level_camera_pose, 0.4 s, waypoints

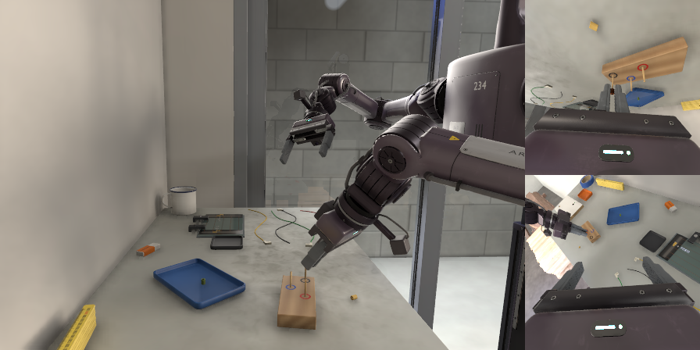R 105 106 934, -33 66 -68, -76 24 60, 110. L 92 265 631, -46 81 38, -64 0 -77, 8. Camera 330, 0 17 99, 100 -1 0
R526527483467566432424524560110 L523566408454581538436500423008

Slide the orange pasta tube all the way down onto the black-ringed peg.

L523568408454581538436500423007
